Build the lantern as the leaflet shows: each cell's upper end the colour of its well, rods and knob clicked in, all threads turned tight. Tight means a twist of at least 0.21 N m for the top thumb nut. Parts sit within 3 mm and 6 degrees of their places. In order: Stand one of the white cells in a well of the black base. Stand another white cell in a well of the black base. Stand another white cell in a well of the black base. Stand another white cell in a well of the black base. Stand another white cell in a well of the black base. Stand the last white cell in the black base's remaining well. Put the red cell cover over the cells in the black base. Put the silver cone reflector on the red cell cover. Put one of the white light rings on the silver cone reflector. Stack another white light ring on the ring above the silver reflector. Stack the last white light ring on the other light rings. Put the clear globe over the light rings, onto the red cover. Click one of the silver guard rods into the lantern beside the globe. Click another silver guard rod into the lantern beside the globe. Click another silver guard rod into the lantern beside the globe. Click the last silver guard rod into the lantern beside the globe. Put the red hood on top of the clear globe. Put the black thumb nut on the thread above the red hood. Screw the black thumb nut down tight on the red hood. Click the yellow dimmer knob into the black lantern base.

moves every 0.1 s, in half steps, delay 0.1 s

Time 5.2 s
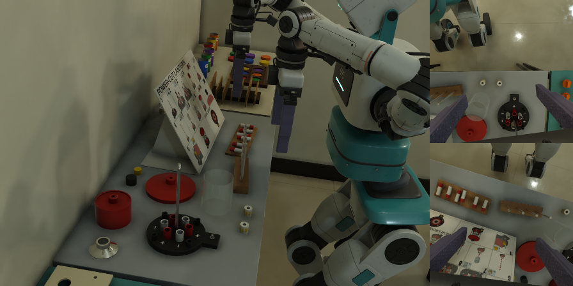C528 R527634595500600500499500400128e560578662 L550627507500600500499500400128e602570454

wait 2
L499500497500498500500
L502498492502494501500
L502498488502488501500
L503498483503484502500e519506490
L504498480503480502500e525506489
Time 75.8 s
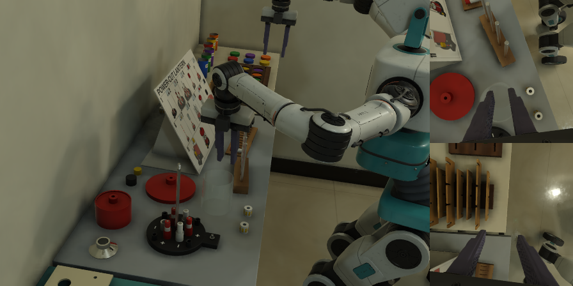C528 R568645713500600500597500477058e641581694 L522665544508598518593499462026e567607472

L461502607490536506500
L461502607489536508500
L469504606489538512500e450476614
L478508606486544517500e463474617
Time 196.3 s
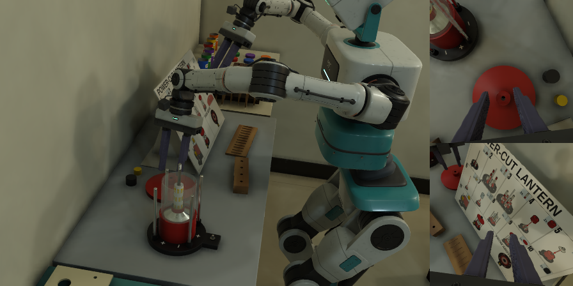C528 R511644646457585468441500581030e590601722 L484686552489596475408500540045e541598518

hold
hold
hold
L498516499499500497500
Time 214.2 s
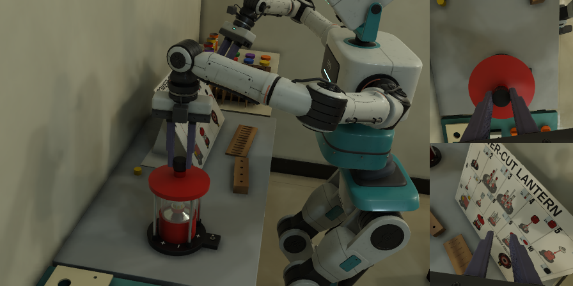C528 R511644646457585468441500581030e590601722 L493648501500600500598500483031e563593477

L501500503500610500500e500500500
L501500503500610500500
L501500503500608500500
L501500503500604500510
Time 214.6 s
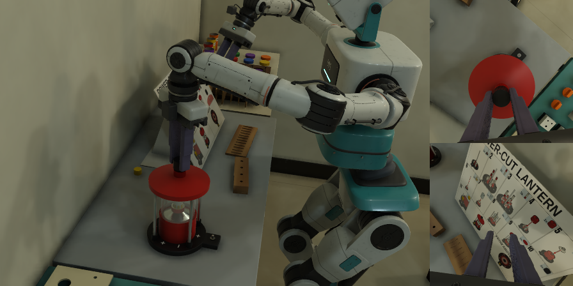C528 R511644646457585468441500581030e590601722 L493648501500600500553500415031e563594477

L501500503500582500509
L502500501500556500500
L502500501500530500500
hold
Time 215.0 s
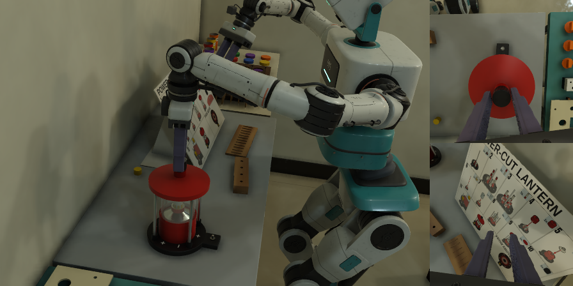C528 R511644646457585468441500581030e590601722 L493648501500600500494500400041e563595477

hold
hold
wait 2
L500500500500480500500
L500500500500456500500
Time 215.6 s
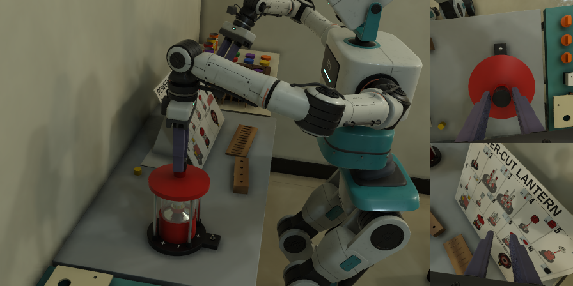C528 R511644646457585468441500581030e590601722 L493648501500600500490500401040e563596477

L500500500500428500500e502492501
L500500500500406500500
L500500500500394500500
L500500500500392500500
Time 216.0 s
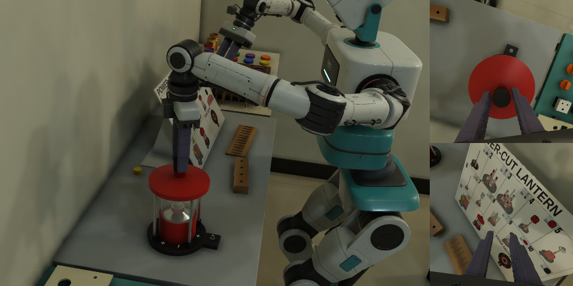C528 R511644646457585468441500581030e590601722 L493648501500600500540500408040e563594477

L500500500500392500500
L500500500500392500500e501488503
L500500500500392500500
L500500500500392500500
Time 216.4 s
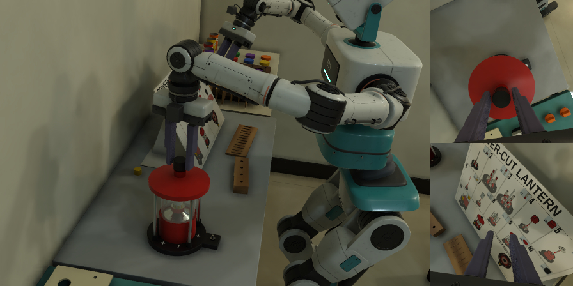C528 R511644646457585468441500581030e590601722 L493648501500600500595500467040e563593477

L500502500502392501500
L500500500500392500500
L500498500500392500500
L499500502500392500500e501490503
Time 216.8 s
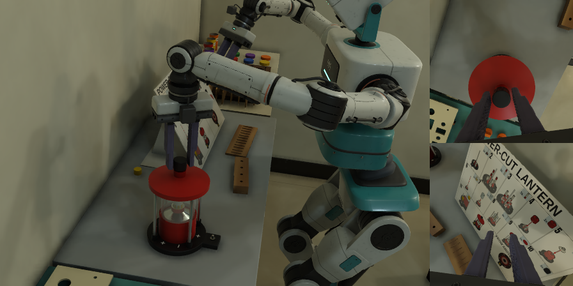C528 R511644646457585468441500581030e590601722 L493648501500600500588500547040e563593477

L500500500500392500500
L498498499500392500500
L500500500500392500500
L500502500500392500500
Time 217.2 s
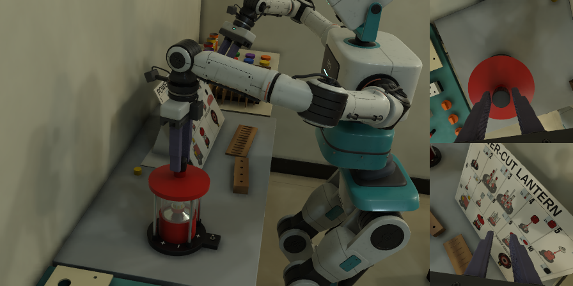C528 R511644646457585468441500581030e590601722 L493648501500600500525500597040e563591478

L500500500500392500500e503490502
L500500500500390500500
L500498500500392500500
L500500500500392500500
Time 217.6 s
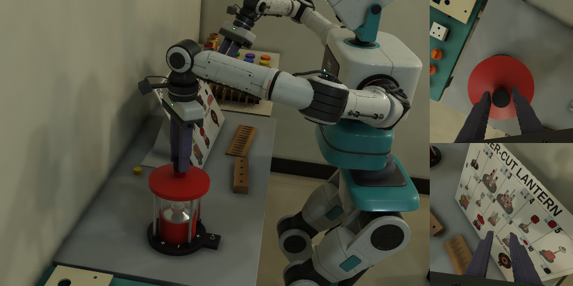C528 R511644646457585468441500581030e590601722 L493648501500600500445500584040e564590478

L500500500500392500500
L500500500500392500500
L500500500500392500500e503486504
L500500500500392500500
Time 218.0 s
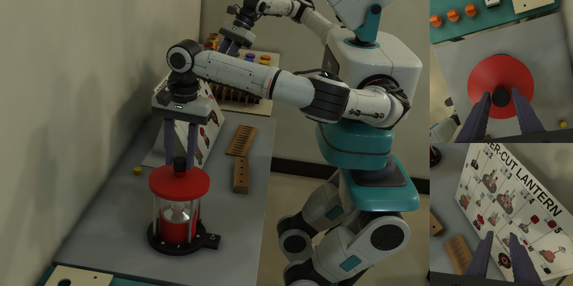C528 R511644646457585468441500581030e590601722 L493648501500600500401500517040e564589478

L500500500500392500500
L502500501501396498460
L500500500501418498500
L500500500500448500500
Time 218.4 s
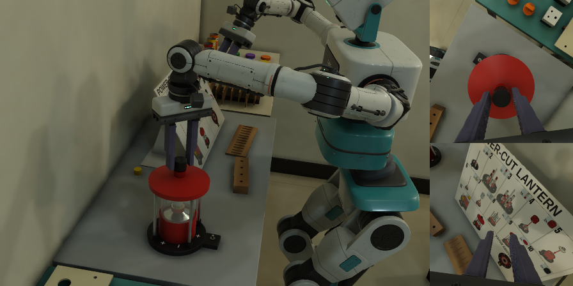C528 R511644646457585468441500581030e590601722 L493648501500600500420500440040e565586479

L500500500500492500500
L500500500500532500500
L500500500500570500500
L500500500500598500500
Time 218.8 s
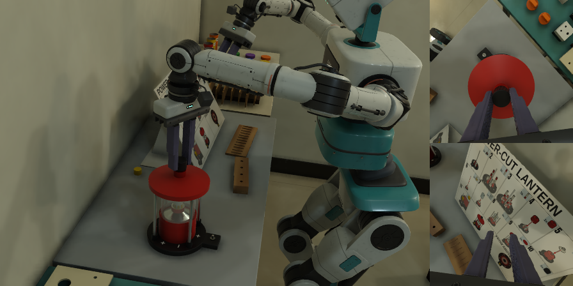C528 R511644646457585468441500581030e590601722 L493648501500600501427500432031e565586479

L500500500500608500500e500502500
L500500500500608500500
L500500500499608502500
L500500500500610500500
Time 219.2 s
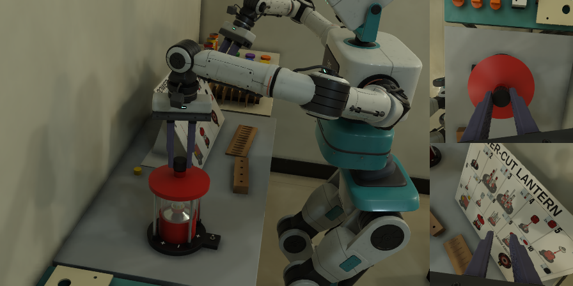C528 R511644646457585468441500581030e590601722 L493648501501600500400501503031e564588479

L500500500500610500500
L500500500500608500500
L498500499500608500500
L498500499502610501500e501502498
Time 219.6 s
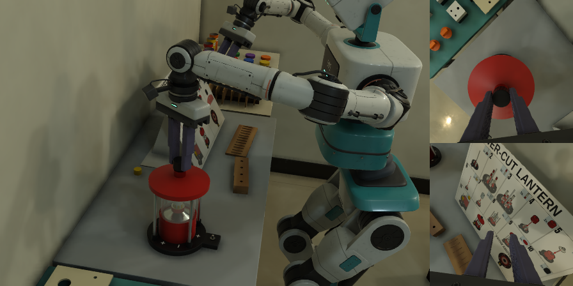C528 R511644646457585468441500581030e590601722 L493648501501600500435501576031e564590478

L497500501502610501500
L497500501500610500500
L499500502502610501500
L499500502502608501500
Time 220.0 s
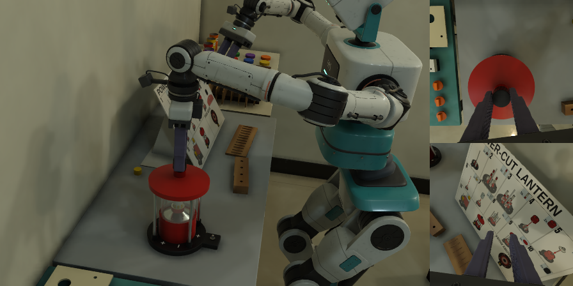C528 R511644646457585468441500581030e590601722 L493648501501600499512500599031e563591478

L499500502502608501500
L499500502502610501500e498500499
L499500502500610500500
L499500502500610500500
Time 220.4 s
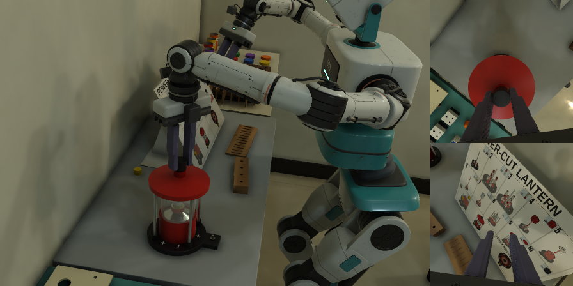C528 R511644646457585468441500581030e590601722 L493648501500600500582500558031e563592477

L499500502503610499500
L499500502500608500500
L499500502500608500500
L499500502500610500500e500500500
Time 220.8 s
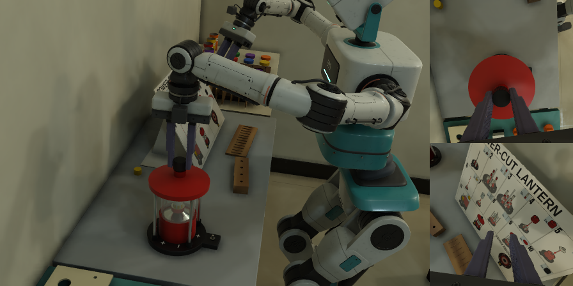C528 R511644646457585468441500581030e590601722 L493648501500600500598500479031e563594477

L501500503500610500500
L501500503500610500500
L501500503500610500500
L501500503500604500510
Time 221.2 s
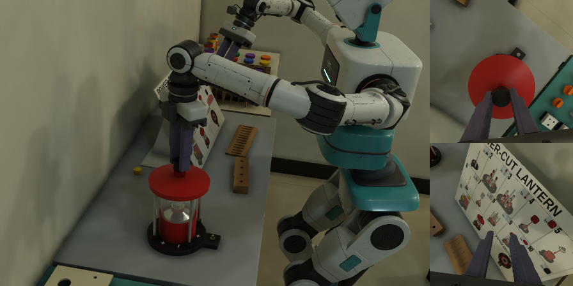C528 R511644646457585468441500581030e590601722 L493648501500600500550500413031e563595477

L501500503500582500509
L502500501500556500500
L502500501500528500500
L502500501500508500500
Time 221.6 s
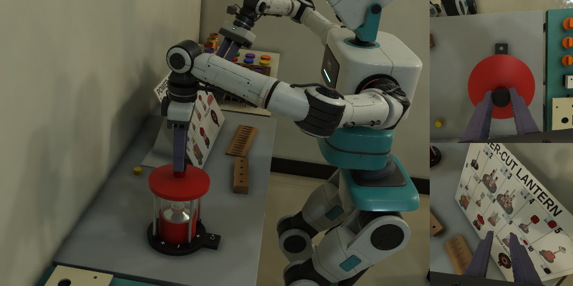C528 R511644646457585468441500581030e590601722 L493648501500600500490500401031e563596477

L500500500
L498502499500500500500
hold
L500500500
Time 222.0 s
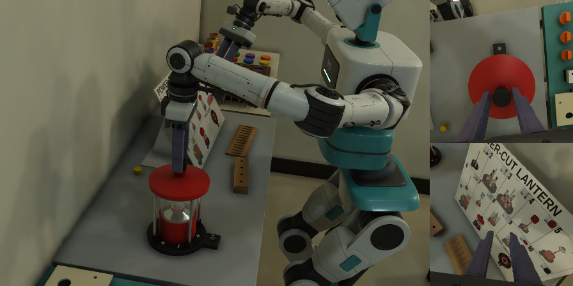C528 R511644646457585468441500581030e590601722 L493648501500600500486500401040e563596477

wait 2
L500500500500480500500
L500500500500456500500e502492501
L500500500500428500500
L500498500500404500500
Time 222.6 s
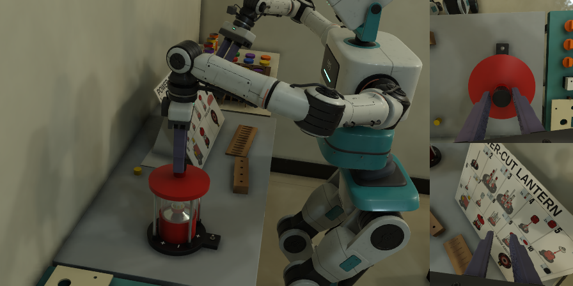C528 R511644646457585468441500581030e590601722 L493648501500600500502500400040e563595477

L500500500501394498500
L500500500501392498500
L500500500500390500500e502490501
L500500500500390500500
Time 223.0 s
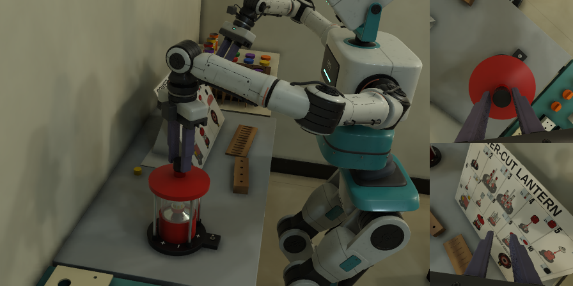C528 R511644646457585468441500581030e590601722 L493648501500600501571500430040e563595477

L500500500500392500500
L500500500500392500500
L500500500500392500500
L500500500500390500500
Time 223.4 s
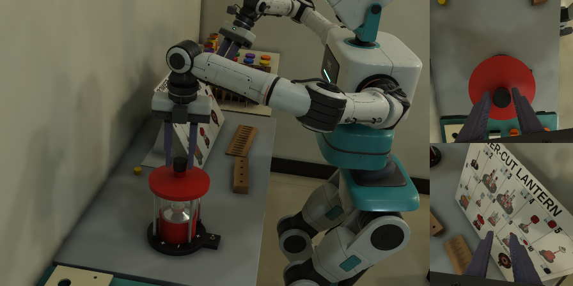C528 R511644646457585468441500581030e590601722 L493648502500600500600500505040e563593477

L500500500500390500500e504490500
L500500500500392500500
L500500500500392500500
L500500500500390500500
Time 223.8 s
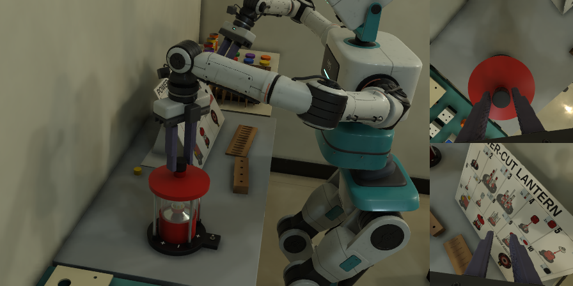C528 R511644646457585468441500581030e590601722 L493648501500600500563500577040e563592477

L500500500500390500500
L500500500500392500500e504492500
L500500500500392500500
L500500500500390500500
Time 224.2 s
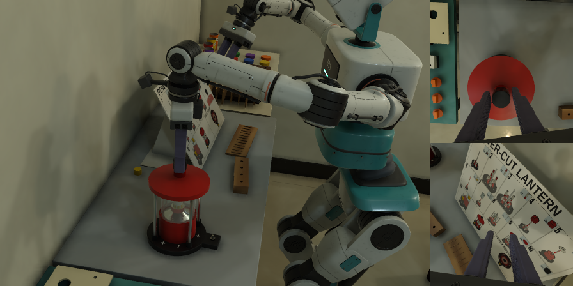C528 R511644646457585468441500581030e590601722 L493648501500600500485500599040e564591477

L500500500500390500500
L500500500500392500500e503488502
L500500500500392500500
L500500500500390500500
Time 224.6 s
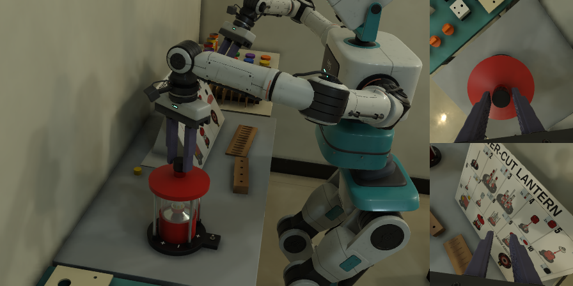C528 R511644646457585468441500581030e590601722 L493648501500600500417500556040e564589478

L500500500500390500500
L500500500500392500500
L500500500501392498500e502488505
L500500500501396498460
